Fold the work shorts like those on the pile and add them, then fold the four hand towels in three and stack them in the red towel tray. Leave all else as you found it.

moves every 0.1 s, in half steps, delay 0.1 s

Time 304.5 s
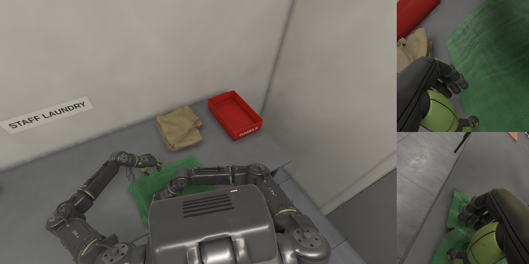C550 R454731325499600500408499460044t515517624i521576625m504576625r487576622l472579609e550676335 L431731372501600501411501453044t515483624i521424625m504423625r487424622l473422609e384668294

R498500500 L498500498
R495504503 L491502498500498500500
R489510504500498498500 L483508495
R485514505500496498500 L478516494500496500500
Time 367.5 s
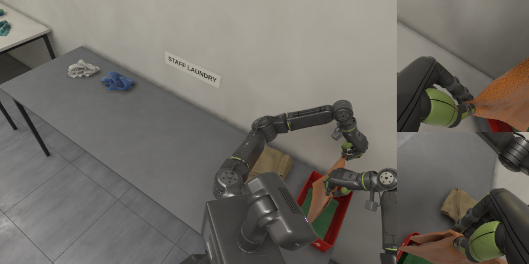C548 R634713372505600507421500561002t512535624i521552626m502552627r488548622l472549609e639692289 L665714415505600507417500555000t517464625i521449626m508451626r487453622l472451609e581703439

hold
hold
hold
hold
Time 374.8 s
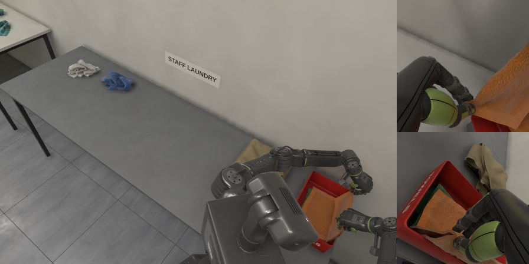C548 R669772366513598517420501560002t512536624i521552626m502552627r488548622l472549609e641716286 L700772409516598515422503562000t517464625i521449626m508451626r487453622l472451609e599726418

R496498494497500497500 L496498499498528493500
R496496492497500497500 L498498499498528493500
L498496499500524494500
R496498494499500497500 L499494497499518496500
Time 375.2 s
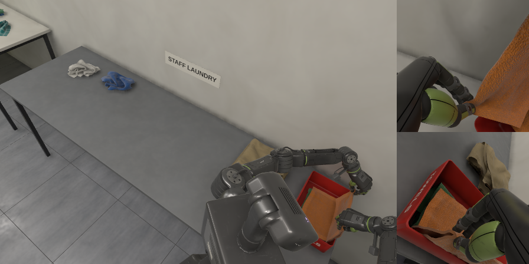C548 R669772365515598515420503560002t512535624i521552626m502552627r487549623l472549609e641715285 L700772409523597509436508577000t517464625i521448626m508451626r487453622l472451609e601726415

R496498494 L496496499501512496500
hold
hold
L496496501500500500500
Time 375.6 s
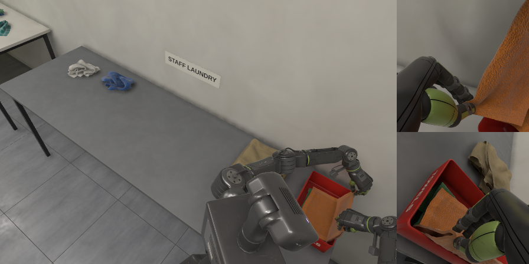C548 R669772365516598514420504560002t512535624i521552626m502552627r487549623l472549609e641715285 L700772409526596507442509581000t517463625i521448626m508450626r487453622l472451609e602725414

hold
hold
R468516515 L469516517502496501500
R441536531 L442536536503490503500
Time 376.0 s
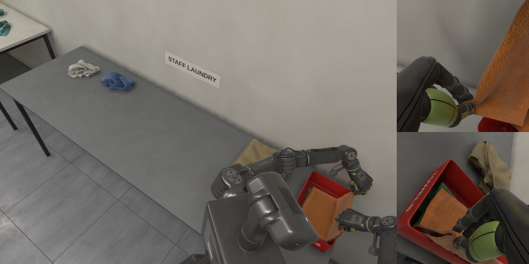C548 R669772365516598514420504560002t512535624i521552626m502552627r487549623l472549609e641715285 L700772409526596507443510581000t517463625i521448626m508450626r487453622l472451609e600727417

R438546536497500501500 L438546543502484507500
R450548532498500506500e488524530 L449546534501480511500e459520535
R457548528499500508500 L457546528500478513500
R458546524501502509500 L460544525500476513500
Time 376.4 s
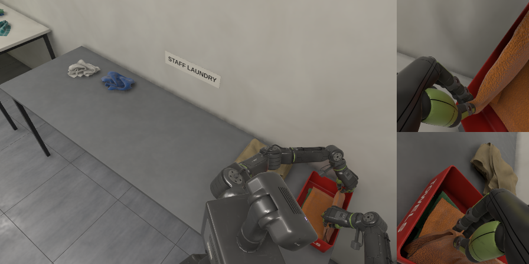C548 R657783373514598513420503560002t512535624i521552626m502552627r487549623l472549609e639721290 L687783417519598510433505574000t517464625i521448626m508450626r487453622l472451609e589734427

R458542524503502511500 L460540525501476511500
R460540525503500511500 L458540524503478511500
R460536525503500511500 L463534524504482512500
R463530522503500509500 L465530522506484515500
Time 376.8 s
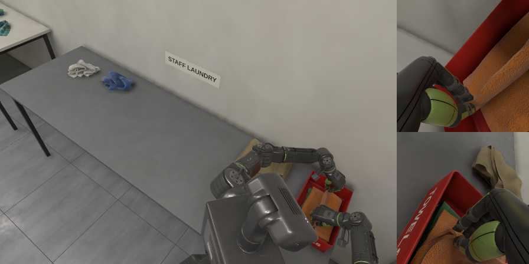C548 R649792379506599514420496560002t512536624i521552626m502552627r487548622l472549609e635728296 L679792423508599514421498561000t517464625i521448626m508450626r487453622l472451609e582736431

R469526517503500509500 L471526518504486512500
R474522515501500509500 L474522515503490509500
R480518510502500507500 L480516510502496507500
R485512508503500505500 L485510508503498505500
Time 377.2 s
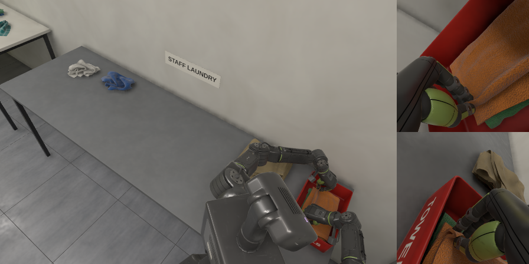C548 R642798384499599516421490560002t512536624i521552626m502553628r487548622l472549609e631733301 L673798428499599517416490554000t517464625i521449626m508451626r487453622l472451609e580737432

R489506503 L490506505
R492502499 L493502502
L496500499
R497498497
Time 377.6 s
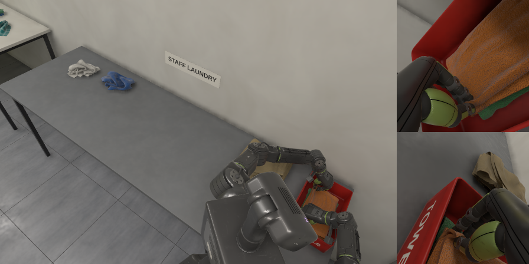C548 R641800385497599516421488560002t512536624i521552626m502553628r487548622l472549609e630734302 L671800429497598517416488553000t517464625i521449626m508451626r487453622l472451609e579737432

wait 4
L498496499
hold
hold
hold
Rt507531487i498482492m503487493r500500499l500502500 L497496495500502500500t502468485i499516493m497510495r500499500l500499500
R499498497502500501500t505517494i499496498m502497496r500507500l499506500 Lt500482493i500505497m496501498r500493500l499494500
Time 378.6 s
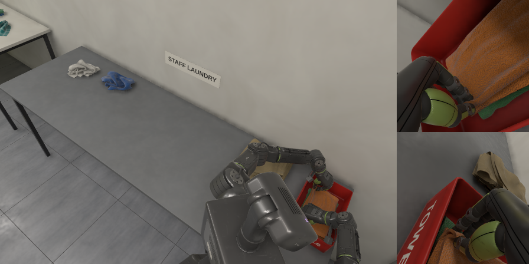C548 R641800385497599516421488560002t512536624i521552626m502553628r487548622l472549609e630734302 L671800429497598517416488554000t517464625i521449626m508451626r487453622l472451609e579737432

Rt504500499i499507499m502508499r500511500l499516501 L499498496t499500498i501498498m497490499r500487500l501489500
Rt503494501i499510500m502510499r500513500l500516501 Lt500506499i502490500m498486499l500484501
R497496497t503491501i500513500m502509498r500511499l501510500 Lt499509500i501487500m499487500r501493499l501489500
Rt501492501i500508499r500506499l501504499 Li501489500r500494500l500493500
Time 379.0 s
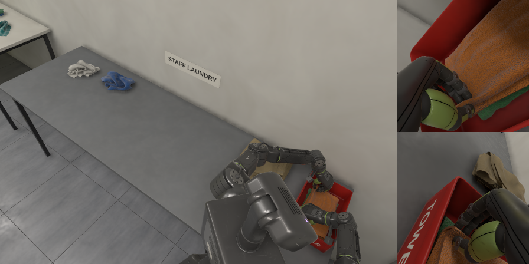C548 R641800385497598517421487560011t515534624i521560626m503561626r487560622l471564610e630734302 L671800429497598517417488554010t516466624i520442625m504440625r487441622l472438610e580737432

Rt500497500i500502499m501502499 Lt500503500i501496499m500498500r500495500
Ri500498499 Li500501500
R497494497i500498500m500499500 L497494497t500499500
R496490499 L496490499m500501500
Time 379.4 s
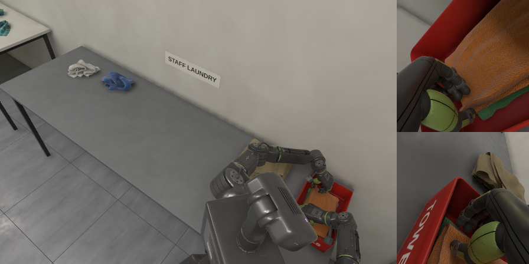C548 R641800385497598517421487560020t515530624i521564625m504564625r487564621l472566609e630734302 L671800429497598517417488554020t515471624i521436625m504436625r487436622l472434610e579737432

R494484500 L494482500
R492478499 L491476501
R489472501 L489472503
R486468504e506480500 L486470504
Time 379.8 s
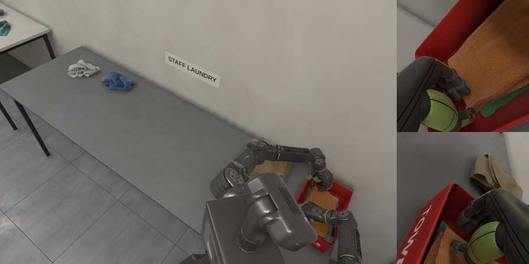C548 R639796386497598517421487560019t515529624i521564625m504564625r487564621l472566609e631732300 L670796429497598517417488554019t515470624i521436626m504436625r487436622l472434610e578736434

R480464508499500497500 L482464509498500499500
R478460510497500497500 L480458510497500497500
R475456511497500495500 L477454511496500494500
R477448511496500492500 L477450511496500494500
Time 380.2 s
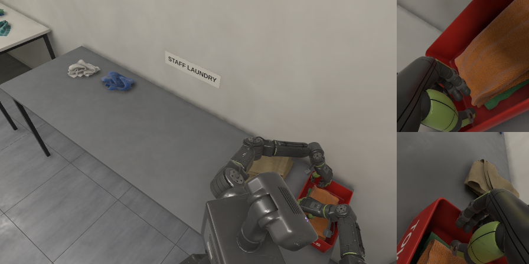C548 R635788388499599516421490560019t515529624i521564625m504564625r487564621l472566609e634727300 L666787432500599515417491554019t515470624i521436626m504436625r487436622l472434610e572733438

R480448508496500494500 L480448510496500494500
R485450506497500497500 L485450506
R491458503497500497500e502466507 L491458503497500497500
R494468500 L494466500497500497500
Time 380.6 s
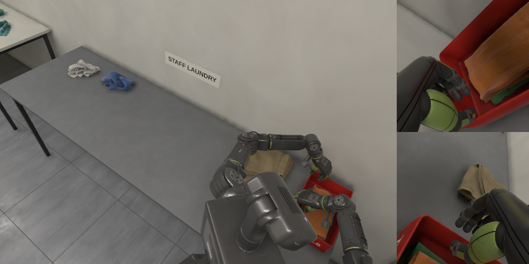C548 R633778390503599512420495560019t515529624i521564625m504564625r487564621l472566609e635719300 L663777434503599513416496555019t515470624i521436626m504436625r487436622l472434610e568730441

R494480498499500497500 L496480499
hold
hold
hold
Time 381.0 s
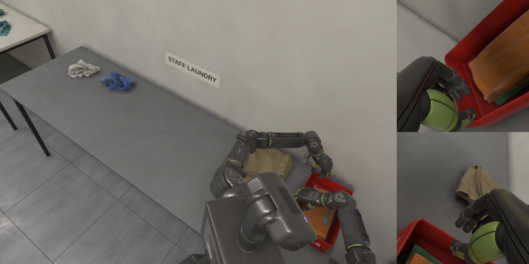C548 R632775390504599512420496560019t515529624i521564625m504564625r487564621l472566609e635717301 L663775434504599512416497555019t515470624i521436626m504436625r487436622l472434610e567729442

R502496494502504501500t500494500i500507500m500507500r500507500l500507500 L496494499t500506500i500494500m500494500r500494500l500494500
R505492491502508501500t500488500i500512500m500513500r500511500l500512500 L496492499t500512500i500488500m500487500r500490500l501489500
R506490489500510500500r500511500 L497490497r500490500l501489500e504492501
R504490489499510502500 L497490497500502500500m500493500r500493500l500493499
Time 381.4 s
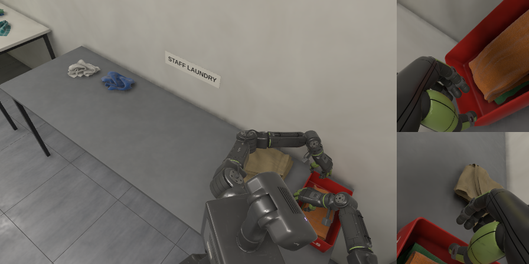C548 R633774389505599512423496564039t515520624i521574625m504574625r487574621l472576609e637716298 L663774434504599512416496555038t515480624i521426626m504426625r487427622l473424610e567728442

R506490489499512502500 L498488499498502499500t500503500
R508488488499514502500e506504483 L497488501
R509488486499516502500e507506479 L496486499
R512488483499518502500e508500475 L496486499
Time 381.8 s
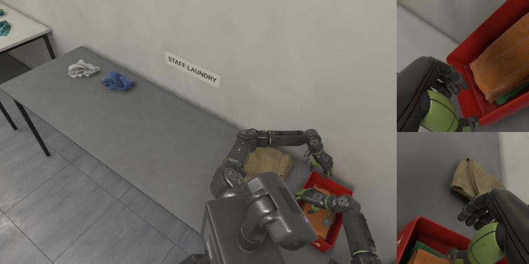C548 R635773387504599511431495572044t515517624i521576625m504577625r487577621l472578609e638716294 L662772435504599511417497555043t515482624i521424626m504424625r487424622l472422609e567727443

R513484481499520502500e509496478 L497484497497502501500
R514482482499522502500e509490473 L496482499
R515482480499526502500e511484474 L496482499
R516480478499528502500e511476472 L496480501500502500500
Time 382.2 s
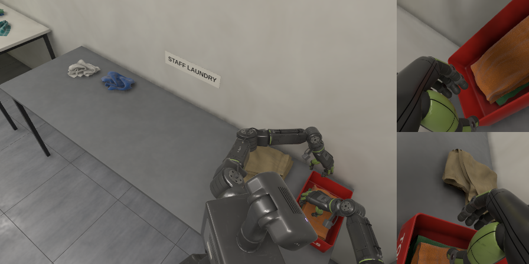C548 R639770384505599509444495583044t515517624i521576625m504577625r487577621l472578609e641714287 L662769435503599510417497556043t515482624i521424626m504424625r487424622l472422609e567726443

R518478477499530502500 L494478500497502501500
R521476473499532502500 L494476500497502501500
R521478473499532504500 L494476500497502501500
R522476471499534504500 L494476500497502501500
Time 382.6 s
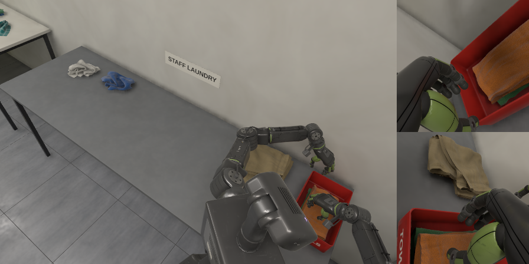C548 R644765379505600508465495594044t515517624i521576625m504577625r487577621l472578609e643707279 L661765435503600508418498558043t515482624i521424626m504424625r487424622l472422609e567725443

R522476471499536504500 L496474501498502499500
R524474472499536504500 L496474501498502499500
R524476472497536503500e498452480 L494474500497502501500
R522476471497536501500 L494474500497502501500
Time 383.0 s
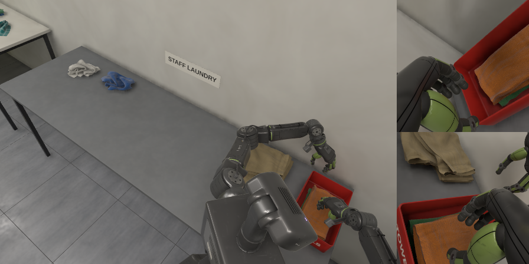C548 R649760373504600505492495600044t515517624i521576625m504577625r487577621l472578609e643698273 L660760436502600506419499559043t515482624i521424626m504424625r487424622l472422609e568723443

R522474471499536502500 L494474500497502501500
R522476471499536504500 L494476500497502501500
R524476472499534504500 L496476501497502501500
R521476475499532504500 L496476501497502501500
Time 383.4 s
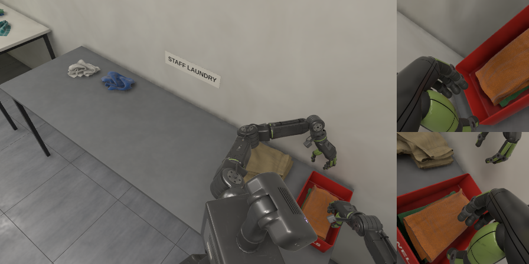C548 R655755367503600503519496598044t515517624i521576625m504577625r487577621l472578609e642689268 L660755437502600504420499560043t515482624i521424626m504424625r487424622l472422609e568722444

R519480475499530504500 L496478499
R518480477499528502500 L496480499498502499500
R518482478497526501500e492472497 L494480498
R514482482497524501500 L494482500499502502500
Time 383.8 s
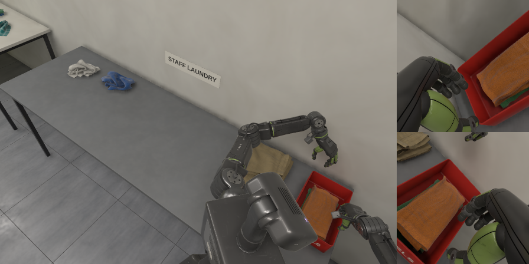C548 R659752363502600502537497593044t515517624i521576625m504577625r487577621l472578609e641684266 L659752437501600502421500561043t515482624i521424626m504424625r487424622l472422609e569721444

R512484483499522502500 L496484501499502502500
R512488483499520502500 L496486499
R511488485499516502500 L499486497498502499500
R509488486500514500500 L497488497
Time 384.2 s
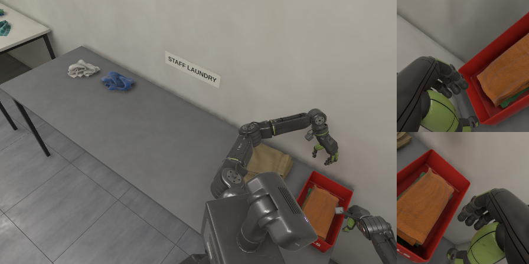C548 R662749360500600501553499585044t515517624i521576625m504577625r487577621l472578609e640679265 L659748437501600501422500562043t515482624i521424626m504424625r487424622l472422609e570719443

R506490487500512500500 L496490499
R506490489499512502500 L496488499
R505492491499510502500 L496490499
R505492491500508500500 L497492497499500502500
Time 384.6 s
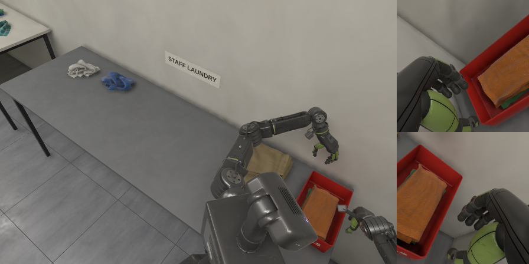C548 R664747358500600501561500580044t515517624i521576625m504577625r487577621l472578609e639677264 L658747438501600501422500563043t515482624i521424626m504424625r487424622l472422609e570718443

R503496492500506500500
hold
R497498497
hold
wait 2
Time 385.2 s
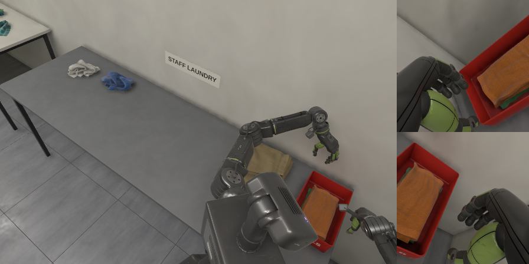C548 R665746357500600501563500578044t515517624i521576625m504577625r487577621l472578609e639677264 L658746438500600500422500563043t515482624i521424626m504424625r487424622l472422609e570718443

B499502502
B495509509
B489518519
B483528528
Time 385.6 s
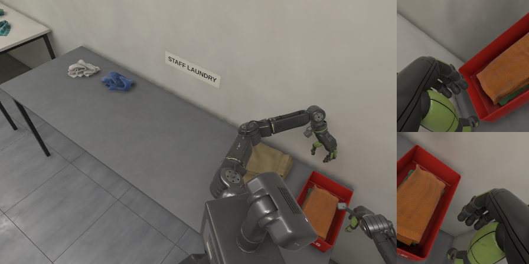C548 R662747362499600501561500580044t515517624i521576625m504577625r487577621l472578609e637677269 L653746442499600501420499561043t515482624i521424626m504424625r487424622l472422609e564718447

B478537537
B473543544
B470547549
B468551553
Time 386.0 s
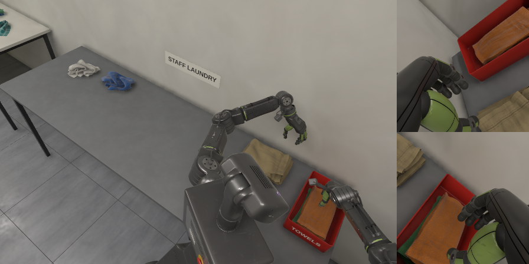C548 R637746393500600500550500587044t515517624i521576625m504577625r487577621l472578609e626677297 L618747472500600500413500550043t515482624i521424626m504424625r487424622l472422609e530718463

B466553556
B466553556
B467551553
B470548550
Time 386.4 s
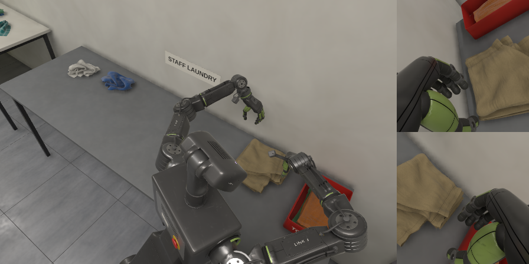C548 R603746426500600500534500594044t515517624i521576625m504577625r487577621l472578609e608677329 L571746501500600500406500534043t515482624i521424626m504424625r487424622l472422609e486718478

B473543545
B478536538
B482528529
B488520521
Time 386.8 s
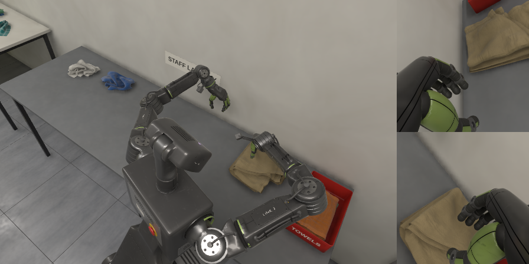C548 R577746444500600500524500597044t515517624i521576625m504577625r487577621l472578609e595677346 L537746515500600500403500524043t515482624i521424626m504424625r487424622l472422609e459718482

B494511511
hold
R503500499500500500500 B500503500
B499506500
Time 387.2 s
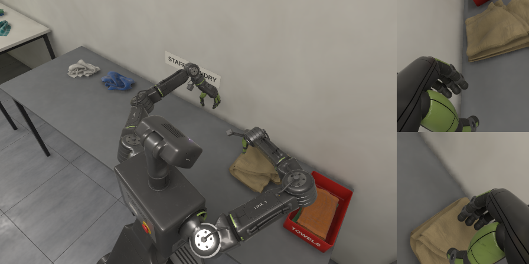C548 R571746448499600500521500598044t515517624i521576625m504577625r487577621l472578609e589677353 L529746518500600500402500521043t515482624i521424626m504424625r487424622l472422609e448718483

B498511500
B497515501
B496519501
B496522501
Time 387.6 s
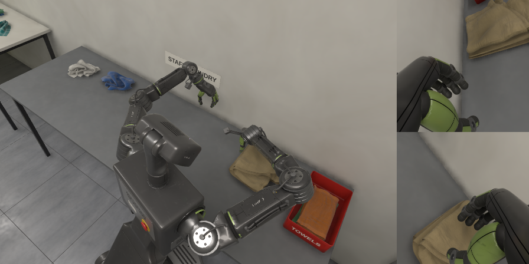C548 R565746453500600500521500598044t515517624i521576625m504577625r487577621l472578609e584677358 L523746522500600500402500521043t515482624i521424626m504424625r487424622l472422609e442718487

B496525501
B495528502
B494531502
B494534502
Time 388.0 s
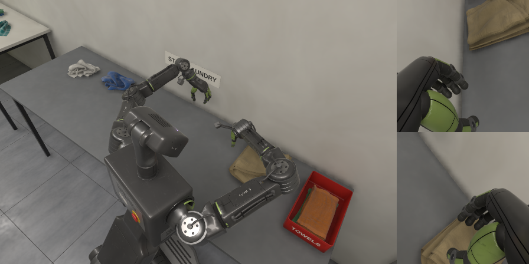C548 R556747461499600500521500598044t515517624i521576625m504577625r487577621l472578609e574677367 L513746530500600500402499520043t515482624i521424626m504424625r487424622l472422609e432718495

B494537502
B493541502
B492544502
R499498497 B492546502
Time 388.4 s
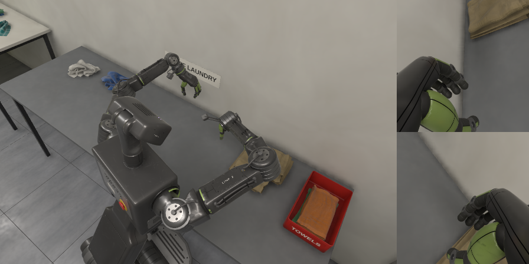C548 R541746473500600500520500598044t515517624i521576625m504577625r487577621l472578609e560677378 L498746541500600500402500520043t515482624i521424626m504424625r487424622l472422609e417718506

B491548502
B491550503
B490553503
B490555503
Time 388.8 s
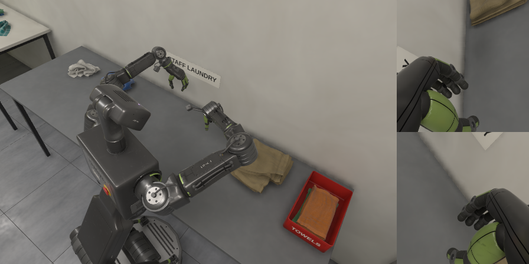C548 R523746487500600500519500598044t515517624i521576625m504577625r487577621l472578609e543677393 L479746555500600500402500519043t515482624i521424626m504424625r487424622l472422609e399718519

B490557502
B490557503
B489560503
B489560503
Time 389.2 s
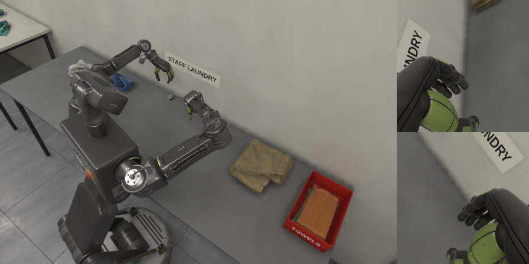C548 R502746504500600500518500598044t515517624i521576625m504577625r487577621l472578609e523677410 L458746572500600500402500518043t515482624i521424626m504424625r487424622l472422609e377718535

B489561503
B489561503
B489563503
B489563503
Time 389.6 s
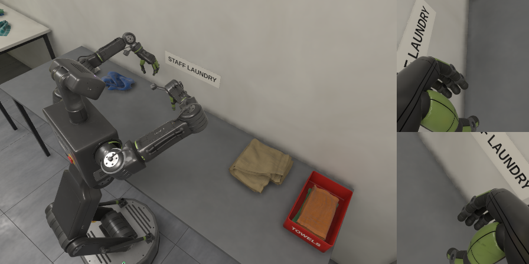C548 R479746521500600500517500598044t515517624i521576625m504577625r487577621l472578609e501677427 L434746589500600500402500517043t515482624i521424626m504424625r487424622l472422609e354718551

B489563504
B489563504
B489562503
B489562503
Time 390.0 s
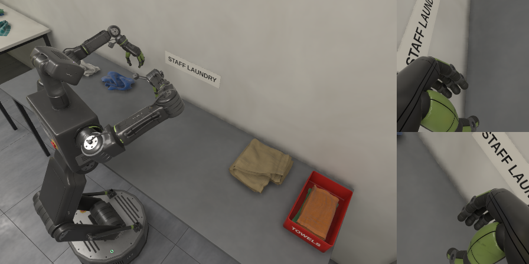C548 R455746539500600500516500599044t515517624i521576625m504577625r487577621l472578609e478677445 L410746606500600500401500516043t515482624i521424626m504424625r487424622l472422609e331718568

B489560503
L501496496 B489560503
B489558503
B490557503
